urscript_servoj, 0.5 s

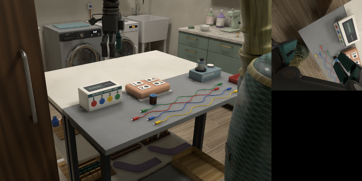R joints 170 -6 -17 110 10 -62 -20, 614 -326 1198, 0 0 -100, 0 -100 0, 112. Torso joints 571. Base. Camera 391 673 1478, 12 -91 -40, -99 -13 0
servoj([2.9621, -0.0996, -0.2914, 1.9182, 0.1671, -1.0847, -0.3507])
rq_move(0)
set_torso([0.571])
set_base([0.000, 0.000, 0.0000])

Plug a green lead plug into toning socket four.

servoj([2.9627, -0.1010, -0.2914, 1.9189, 0.1666, -1.0841, -0.3503])
set_base([0.000, 0.000, -0.2657])
